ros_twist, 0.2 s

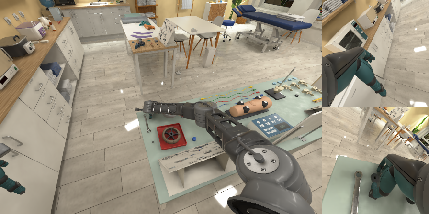R 585 -579 -3, -1 1 -100, 37 -93 -1, 25, tips 16 19 106, 17 75 108, 6 44 74, -10 40 66. L 600 60 391, 0 0 -100, -100 0 0, 96, tips 15 12 123, 21 -106 124, 4 -106 125, -13 -107 122. Head -60 47. Camera 200 -69 767, 35 -59 -73, -86 -51 0

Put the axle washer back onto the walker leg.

right_twist: {linear: {x: 0.000, y: 0.000, z: -0.005}, angular: {x: 0.00, y: 0.00, z: 0.00}}
right_gripper: {position: 0.023}
right_thumb: {thumb_x: 0.003, thumb_y: 0.010, thumb_z: 0.003}
right_index: {index_x: 0.001, index_y: -0.012, index_z: -0.002}
right_middle: {middle_x: 0.000, middle_y: 0.000, middle_z: 0.000}
right_ring: {ring_x: 0.000, ring_y: 0.000, ring_z: 0.000}
left_twist: {linear: {x: 0.000, y: 0.000, z: 0.000}, angular: {x: 0.00, y: 0.00, z: 0.00}}
left_gripper: {position: 0.096}
left_thumb: {thumb_x: 0.000, thumb_y: 0.000, thumb_z: 0.000}
left_index: {index_x: 0.000, index_y: 0.000, index_z: 0.000}
left_middle: {middle_x: 0.000, middle_y: 0.000, middle_z: 0.000}
left_ring: {ring_x: 0.000, ring_y: 0.000, ring_z: 0.000}
head: {pan: 0.00, tilt: 0.00}
